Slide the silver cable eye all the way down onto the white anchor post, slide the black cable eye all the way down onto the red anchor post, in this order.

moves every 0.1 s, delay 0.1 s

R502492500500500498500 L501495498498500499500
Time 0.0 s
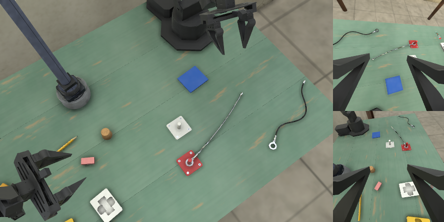C567 R441680291561564548562500421066 L540675370521571433410488459066

L500495494499502498500
L498496487499505497494
L493500477502510495500
L488505466503516494490
L485509458505520493500
L484513454506522492496
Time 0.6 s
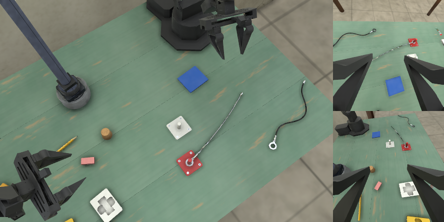C567 R441680291560564548562500422066 L538678365518573434407491465056

L482514452507522492500
L480514451507522492496
L480514451507522493500
L480515451506522493496
L481516452507522493500
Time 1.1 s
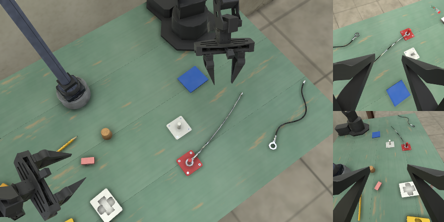C567 R441680291560564548562500422066 L531686349506580440400503494048

L481516452507522493495
L481516452507523492500
L481516452507523492496
L481516451507522492500
L482515451507522493496
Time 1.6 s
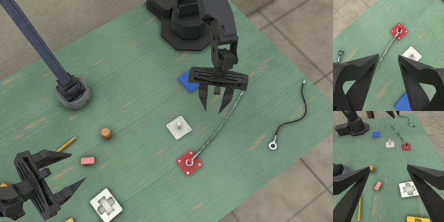C567 R441680291560564548562500422066 L525696332497587451404511525035

L482515452507522493500
L482515453507522493497
L482516456507521493500
L482517460507520493500
L486516468505517494500
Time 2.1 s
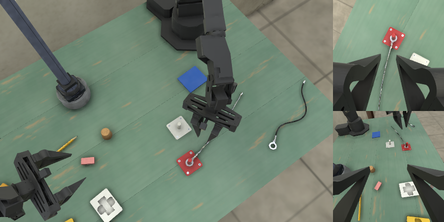C567 R441680291560564548562500422066 L519706315493593464416514553028

L490513478503513495500
L494507486
L497500490499505498500
hold
hold
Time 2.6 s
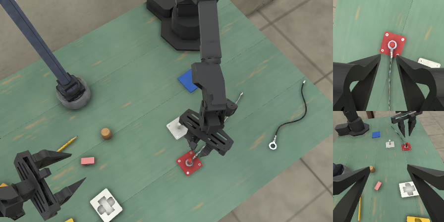C567 R441680291560564548562500422066 L515714309493596473427514567028

L497492494497501500496
L496498497498501500500
L494507499499502500493
L492518501
L490527501499503500500
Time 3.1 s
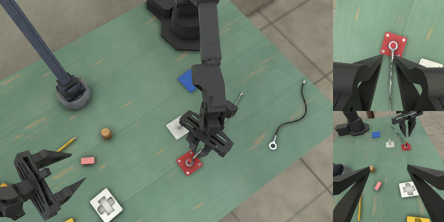C567 R441680291560564548562500422066 L515714308493596472427514567019

L491528500
L494524499
L497517499
L499510498
L499504498
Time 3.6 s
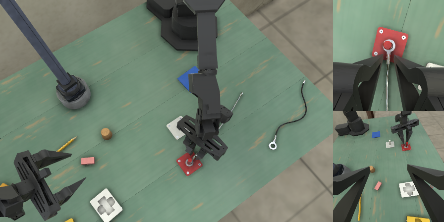C567 R441680291560564548562500422066 L514726309493596473429514569019

hold
L500497498499500500500
L500497498499500500481
hold
hold
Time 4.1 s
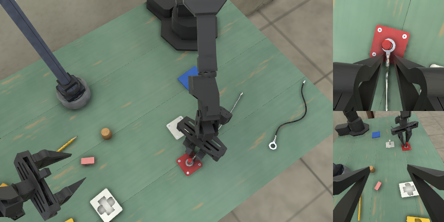C567 R441680291560564548562500422066 L513727309492596473429514569014

hold
hold
hold
L500481493497500500500
L501466489495500500500
L501454488494499500500
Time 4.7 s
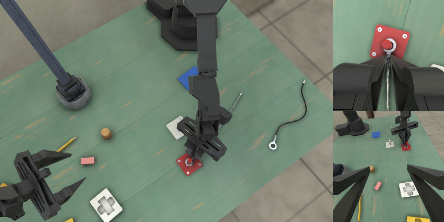C567 R441680291560564548562500422066 L514727309492596473429514569006

L501447488
L502448489
L502453490
L502460490
hold
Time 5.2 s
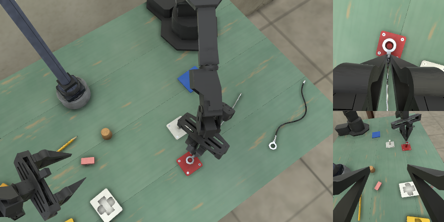C567 R441680291560564548562500422066 L514718308492596473429514569006

hold
hold
L499483501
L495487512496499500500
L491490529
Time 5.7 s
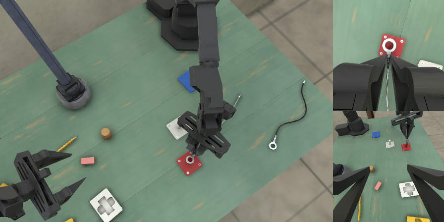C567 R441680291560564548562500422066 L514715308492596472429514569006

L487492543498500501500
L483492552
L482493555
L484494551
L486495543497499500500
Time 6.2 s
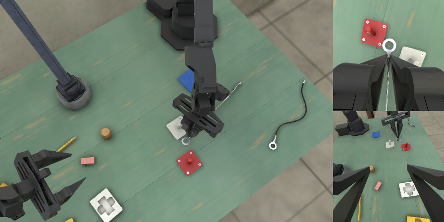C567 R441680291560564548562500422066 L510716324492596473428514568006

L490495530
L492494519
hold
hold
hold
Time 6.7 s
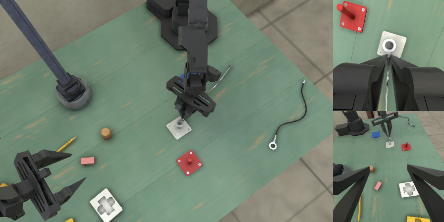C567 R441680291560564548562500422066 L507717337493596472427514567006

hold
L498497498498500501500
L499501499499500501500
L499504499
L500506498
L500504498
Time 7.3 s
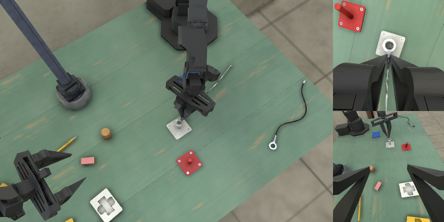C567 R441680291560564548562500422066 L506718337492596472427514567006

hold
hold
hold
L501503499
L502508500
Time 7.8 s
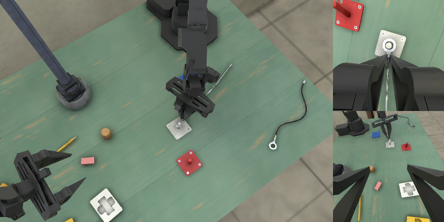C567 R441680291560564548562500422066 L506720337492596472427513567006

L502515500499500501500
L501518500
L500517500
L500512500
L500507500
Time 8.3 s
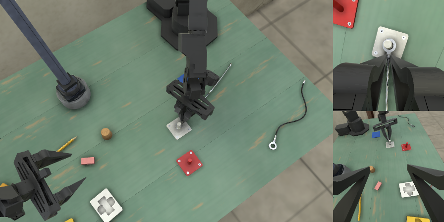C567 R441680291560564548562500422066 L506725337491596472427513568006

hold
hold
hold
L500499500500501500512
hold
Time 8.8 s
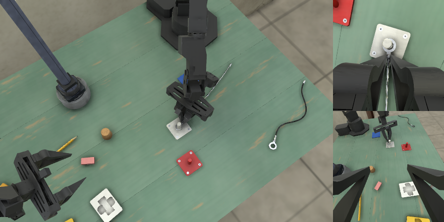C567 R441680291560564548562500422066 L506727337491596472427513567006

hold
hold
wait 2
L499487497498500500500
L501474494496499500506
L503457493496498500500
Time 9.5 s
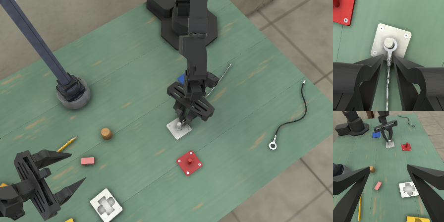C567 R441680291560564548562500422066 L507727338491596472427513567019

L508444489495497500500
L523447487495495500500
L541458485496493500500
L558474483497491499500
L568485482498489499503
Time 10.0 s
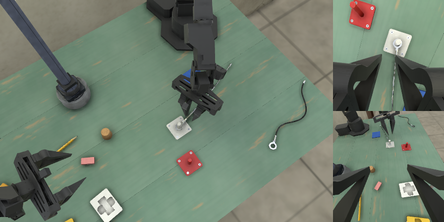C567 R441680291560564548562500422066 L513714336493595471424514564024

L572491481499489499500
L574494481499489499500
L575493480499489499500
L575493480498489499500
L575493480498489499500
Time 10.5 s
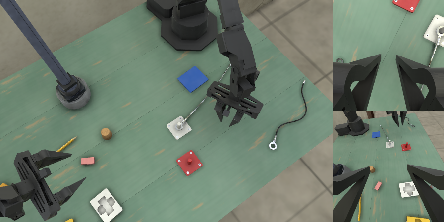C567 R441680291560564548562500422066 L540713331498596472416514553027

L575494481498490498500
L575494481498490498500
L574495481498490498500
L564504483498491498500
L552514485498493498500
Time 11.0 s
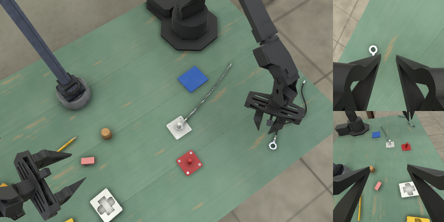C567 R441680291560564548562500422066 L568714325502596472410514541027

L534518489498495498500
L519514490
L510505492
hold
hold
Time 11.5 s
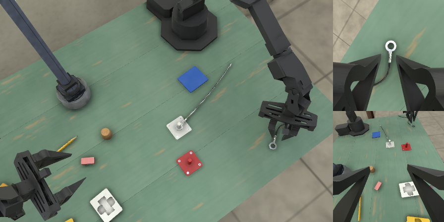C567 R441680291560564548562500422066 L577722323504596473408514536027

hold
L501501496498500499490
L497510497499501500500
L496514498
L495514499
L497507497
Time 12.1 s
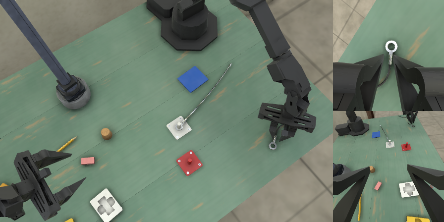C567 R441680291560564548562500422066 L577725323504596473408514536017

hold
hold
L498497496498501499483
hold
hold
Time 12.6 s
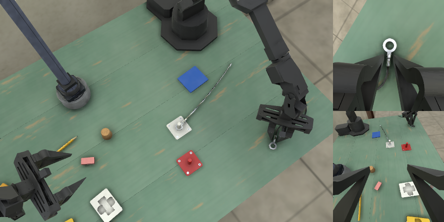C567 R441679291560564548562500422066 L577728323504596473408514536012

hold
hold
hold
L501479495498500499500
L501462492496500497500
L494450490495500497500
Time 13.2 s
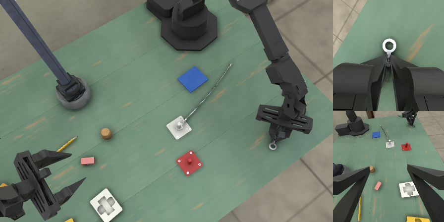C567 R441679291560564548562500422066 L577728323503596473408514536006

L486441486
L479449488495501497500
L477461491497501498500
L483472495
hold
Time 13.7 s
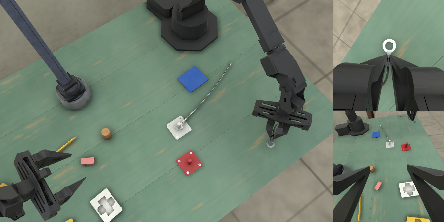C567 R441679291560564548562500422066 L571716321504596472408515536006

hold
hold
hold
L491485494
L480485492496500498500
L461484487
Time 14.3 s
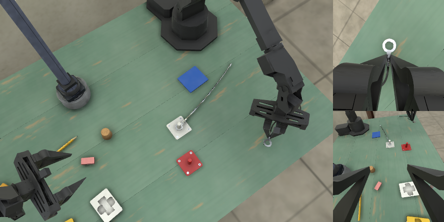C567 R441679291560564548562500422066 L569716322504596473407514535006

L444484484495502499500
L433484482
L428485482
L427486483495502499500
L427487484
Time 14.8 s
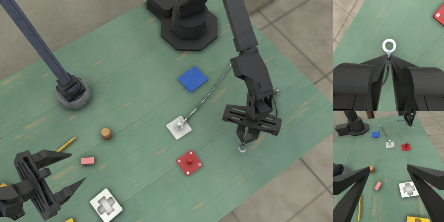C567 R441679291560564548562500422066 L547716317504596472407514535006

L428489482
L429491481496501500500
L435491482
L444492484
L458493486
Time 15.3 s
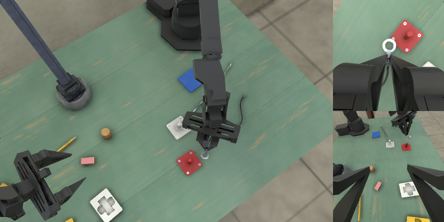C567 R441679291560564548562500422066 L520716312503595470408514535006

L472493488
L485493490497501500500
L493492491
hold
hold
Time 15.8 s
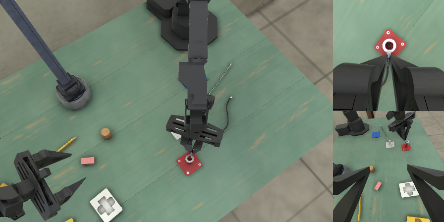C567 R441679291560564548562500422066 L511717310503595470408515536006

hold
L499495496498500500500
L500499497
L501502497
L502503497
L502502498499500500500
hold
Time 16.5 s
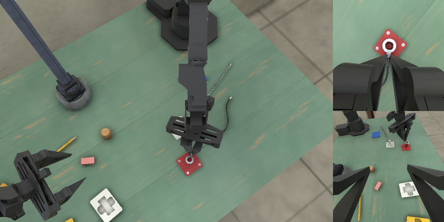C567 R441679291560564548562500422066 L511719310503595470408515536006

hold
hold
L502494498498500500500
L502491498
L503494498
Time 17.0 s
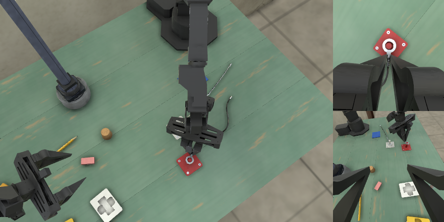C567 R441679291560564548562500422066 L512719310503595470408515536006

L502498499
L500503499
L498506499
L498511499499500501500
L498514499
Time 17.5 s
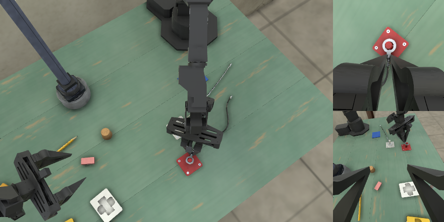C567 R441679291560564548562500422066 L512721310503595469408515536006

L499513499
L500510499
hold
hold
hold
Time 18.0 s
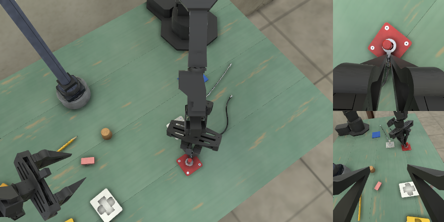C567 R441679291560564548562500422066 L511727310503595469408514536006

hold
L501497499499500500512
hold
hold
hold
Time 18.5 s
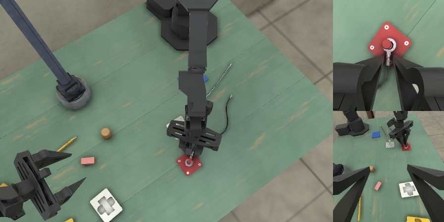C567 R441679291560564548562500422066 L511727310503595469408514536018

L501493498
L501479495497500500500
L501462493495500500506
L500443493493499500500
L500428495492499501520
L500430508494499500500
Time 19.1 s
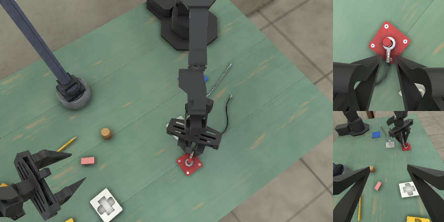C567 R441679291560564548562500422066 L512723311503595470408514536024

L500439520497500500511
L500452523
L500465521
L499476513
hold
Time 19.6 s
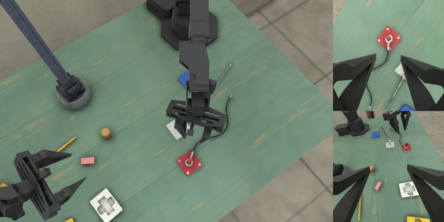C567 R441679291560564548562500422066 L512705317503595469408515535044

hold
hold
hold
hold
hold
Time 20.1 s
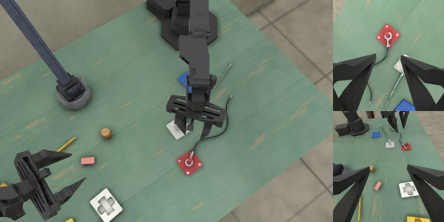C567 R441679291560564548562500422066 L512704319503595469408515535044

hold
hold
hold
hold
